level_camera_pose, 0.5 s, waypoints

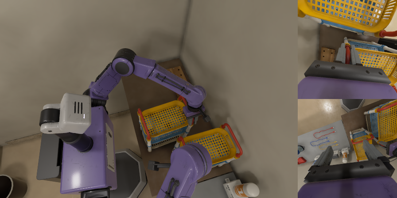R 88 653 72, 0 100 0, -15 0 99, 94. L 206 901 348, 7 97 -22, -94 -1 -33, 16. Base. Camera 2051, -2 88 47, 100 2 0
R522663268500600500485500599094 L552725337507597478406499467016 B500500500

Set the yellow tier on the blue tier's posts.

L552726337507597478406499467040
